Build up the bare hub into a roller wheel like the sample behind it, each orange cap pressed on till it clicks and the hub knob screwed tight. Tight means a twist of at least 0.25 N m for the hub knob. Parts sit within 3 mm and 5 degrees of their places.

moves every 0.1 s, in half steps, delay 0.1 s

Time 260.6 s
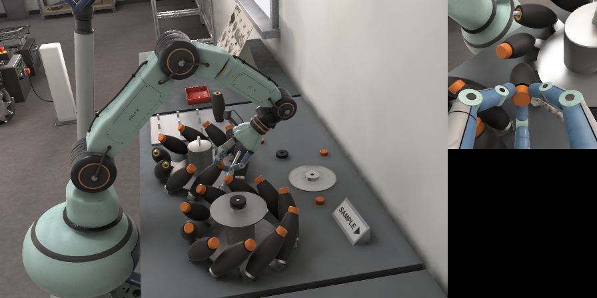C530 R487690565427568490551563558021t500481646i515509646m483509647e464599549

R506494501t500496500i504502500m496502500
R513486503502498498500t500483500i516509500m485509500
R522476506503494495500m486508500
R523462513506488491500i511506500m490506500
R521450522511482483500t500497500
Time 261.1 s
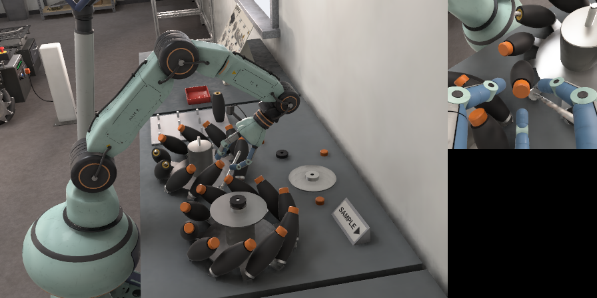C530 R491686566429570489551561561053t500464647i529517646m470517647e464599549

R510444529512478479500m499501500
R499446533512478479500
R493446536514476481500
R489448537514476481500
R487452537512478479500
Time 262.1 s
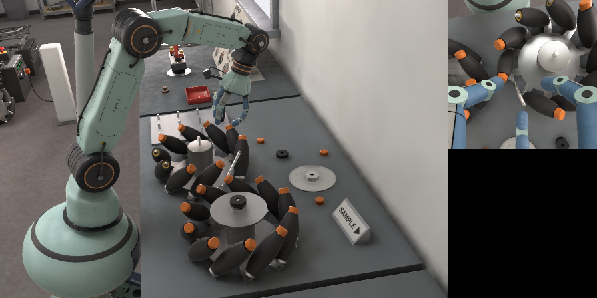C530 R490662582462591486538530588057t500463647i531518646m468518647e442583548

hold
hold
B500501500
B499504500
B499508500
B499512500
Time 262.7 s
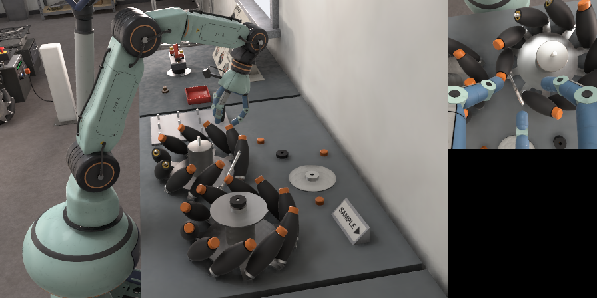C530 R490662582462591486538529588057t500463647i531518646m468518647e441583549

B499515500
B499519500
B499523500
B499525500
B498528500
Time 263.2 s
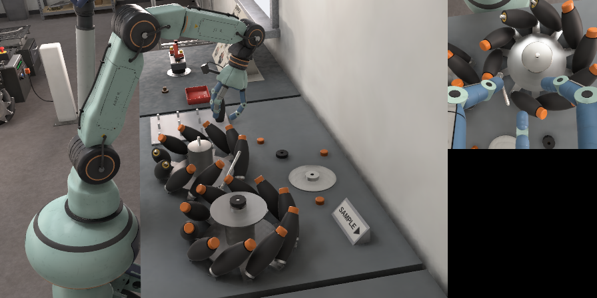C530 R488662593462591486538529588057t500463647i531518646m468518647e440583558

B498531500
B498533500
B498535500
B498536501
B498538501
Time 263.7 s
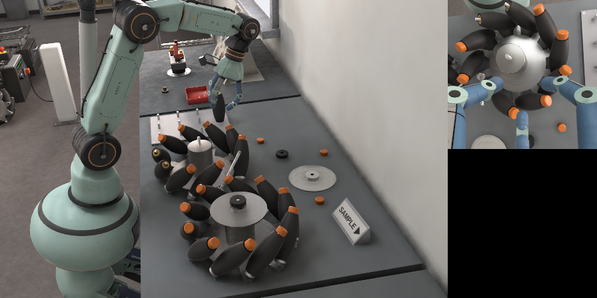C530 R486662609462591486538529588057t500463647i531518646m468518647e438583575

B498538500
B498537500
B497538500
B497537500
B498536500
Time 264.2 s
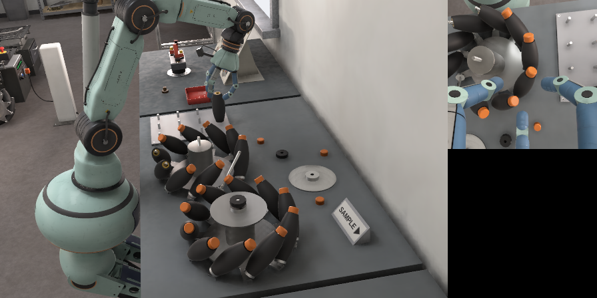C530 R483662632462591486538529588057t500463647i531518646m468518647e435583596

B498533500
B498531500
B498529500
B499527500
B499524500
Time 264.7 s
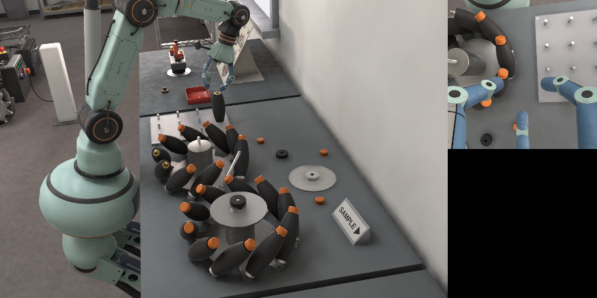C530 R480662649462591486538529588057t500463647i531518646m468518647e432583614

B499521500
B499517500
B499513500
B499509500
B500505500
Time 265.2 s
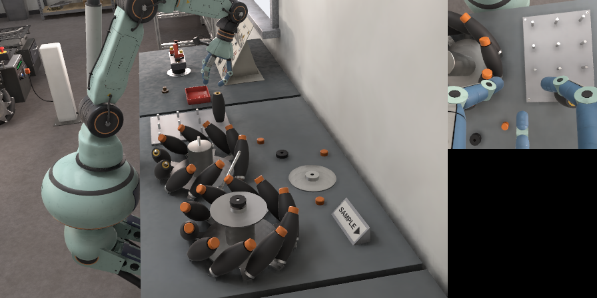C530 R479662659462591486538529588057t500463647i531518646m468518647e431583625

hold
hold
hold
hold
hold
hold
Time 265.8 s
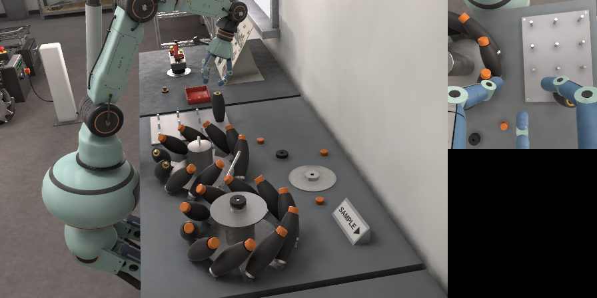C530 R479662660462591486538529588057t500463647i531518646m468518647e431583626

R502512520503500493500
R505524544507500482500
R506532566509500474500
R507534580512500469500
R507542582513500465500
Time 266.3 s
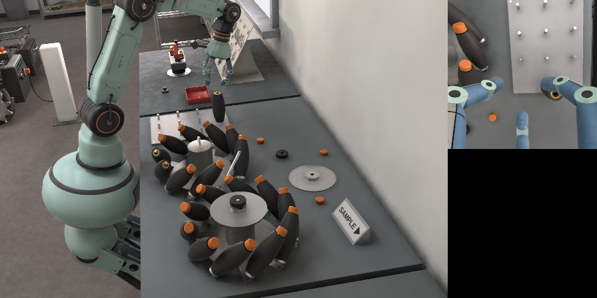C530 R481667671476597490541519589057t500463647i531518646m468518647e429583627

R507548574513500465500
R504546550513500473500
R501540526508500482500
R502524510506500491500
hold
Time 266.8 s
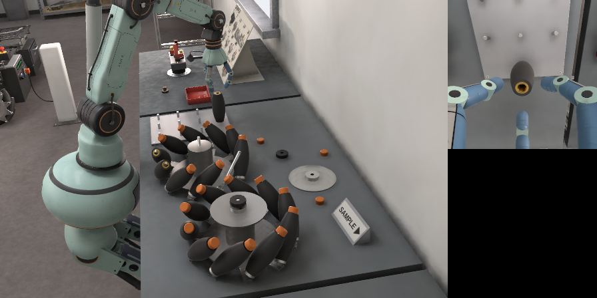C530 R483679686499600499543501590057t500463647i532518646m468518647e427582630

hold
hold
R502532498500502498500t500506500i495497500m506497500
R504560497t500502499i497499499m503498499
R504556497t500510497i488493496m513493496
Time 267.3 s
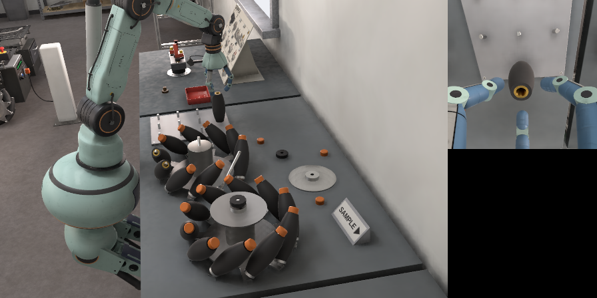C530 R483682685500600500544499590055t500465647i531518646m469518647e427582630

R502536498t500505500i496498500m504497500
R500518500500500500500t500503501m503498501
Rt500497501i503502502m498501501
Rt500507498i490494497m511494496
R500496500t500516493i479488490m522488489
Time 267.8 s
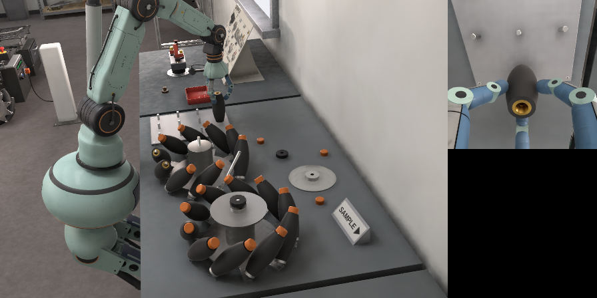C530 R484691685500600500544500590042t500471646i525515646m475514647e430584633

R500478500t500522490i473484484m528485484
R501458496498500500500t500520491i474486485
R512446481496500501500m525486485
R527442462492498502500
R539448441488498502500
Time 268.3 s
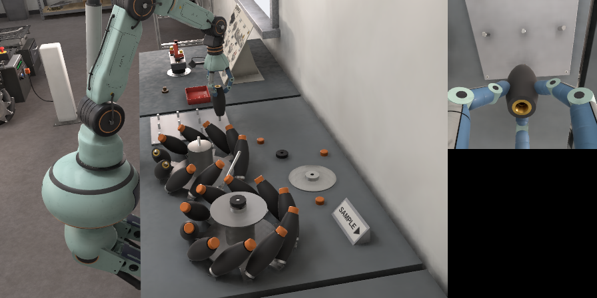C530 R485682682500600498544502590036t500473645i523513645m478512645e428583631

R546456429485498505500
R548460418483498508500
R547466414481498508500
R547468411479498508500
R543472413482498510500
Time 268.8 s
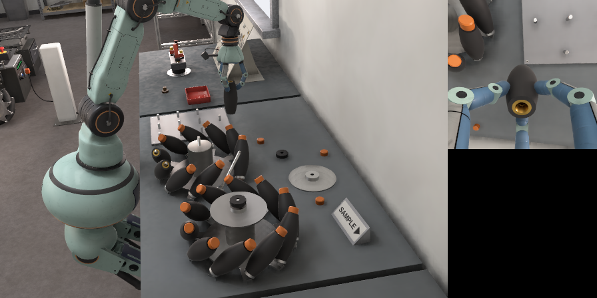C530 R498670660494598483542517589036t500473645i523513645m478512645e431583627

R541474412482500512500
R540476408481500514500
R539480404479500515500
R535482405481500516500
R533484403482502520500
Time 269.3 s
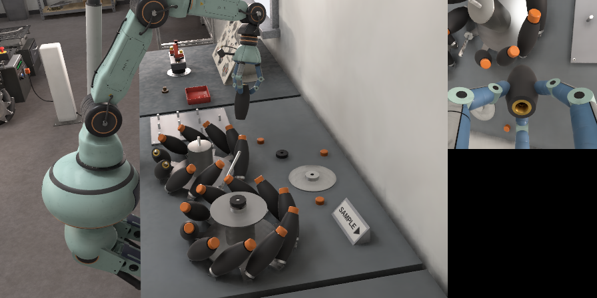C530 R508664637484594469538535585036t500473645i523513645m478512645e439588625

R531490404480504523500
R529498404481504524500
R527508402481504526500
R523524405483506528500
R517538415485506528500
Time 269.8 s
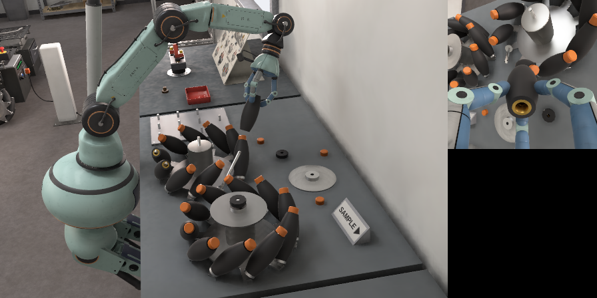C530 R516663607460580454530558576036t500473645i523513645m478512645e455599621

R503542438490502519500
R492538463494500509500
R491518486496500503500
R497506496
hold
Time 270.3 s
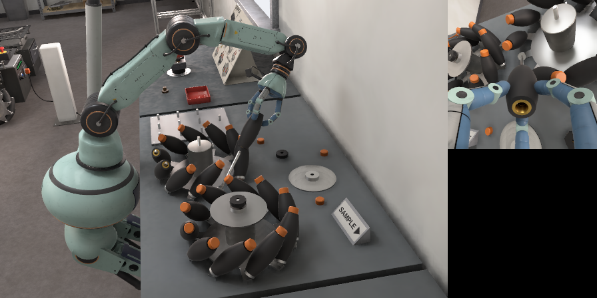C530 R516671595450571451524566571036t500473645i523513645m478512645e463608617

hold
R495504497498500502500i474487486
R490510492496500503500
R490514490496500503500
R487514488
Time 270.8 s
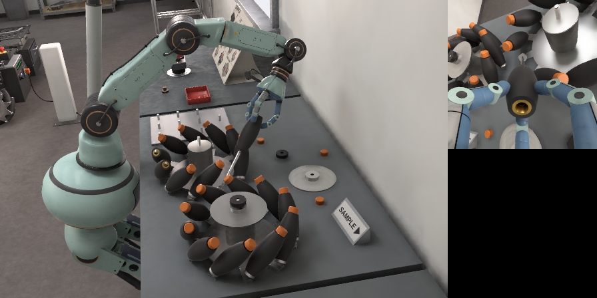C530 R515673593449570450523568570036t500473645i523513645m478512645e463608617

R485520485
R477530478
R464546467
R456558458
R452564455
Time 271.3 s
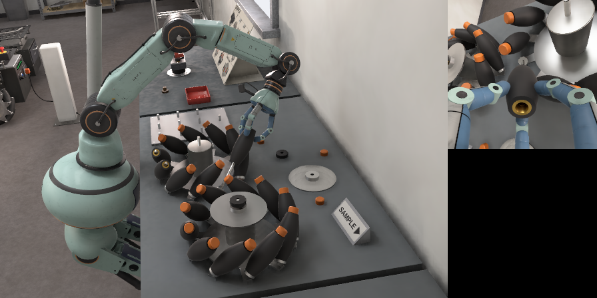C530 R508682587448569449523568570036t500474645i523513645m478512645e461605615

R452564455
R462552463m526487485
R474534475
R487516488
R495504497
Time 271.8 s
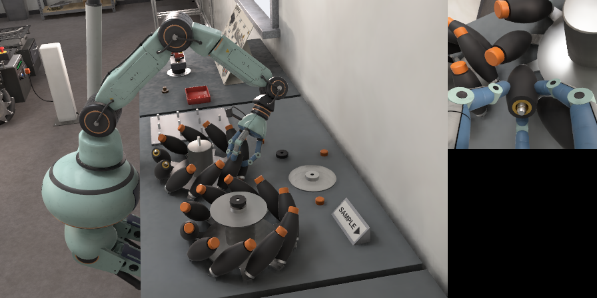C530 R498696577448569449523568570036t500474645i523513645m478513645e459603611

hold
hold
R500500500500502500500t500510496i486493494m514493494
R502498502t500499500i499500500m501500500
Rt500498500i502501500m498501500
R503496504t500496500i503502500m497502500
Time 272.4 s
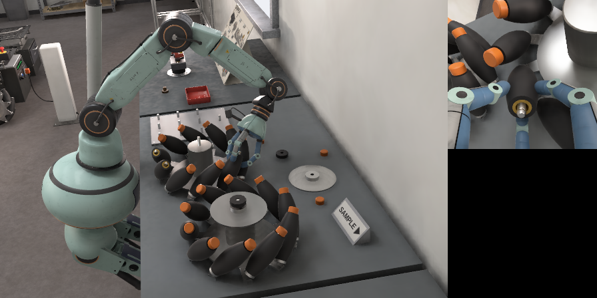C530 R498696577448569450524568570037t500473645i523514645m477513645e459603611

R510484510
R521470520502500498500t500498500i502501500
R533454532509500492500t500498500i502501500m497501500
R544442542513502485500t500498501i503501501m497502501
R548444553517504482500t500497501m497502501
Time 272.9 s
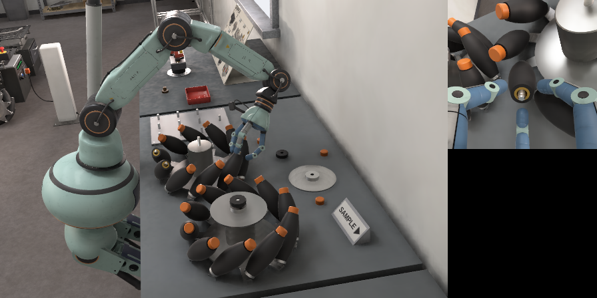C530 R502690581450572452525565571045t500469645i527516646m474515646e458602612

R550458563518502480500i502501501
R546482574518502480500
R538506584518504480500
R529524588520504479500
R520534586520504477500
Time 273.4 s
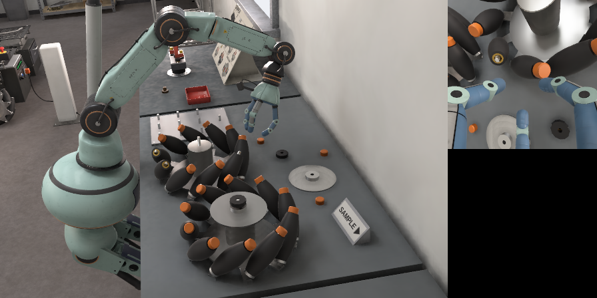C530 R515682601464587466538547580051t500466646i529517647m471517646e456600616

R512540585522504477500
R507546584522504477500
R505548583522504477500
R503552583521504475500
R500554578521504475500
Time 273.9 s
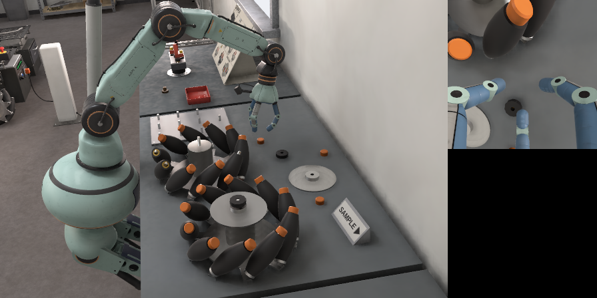C530 R519694625482597484548522585051t500466646i529517647m471517646e453597620

R498554570522504477500
R497548546517502484500
R497538523510500490500
R498522509505500495500
hold
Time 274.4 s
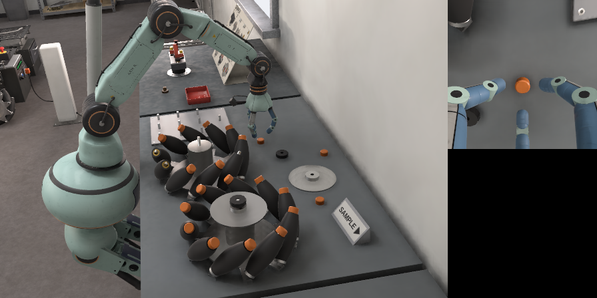C530 R520707641499600500551501586051t500466646i529517647m471517646e451596623

hold
hold
R505514497500500498500
R509530496
R505534497
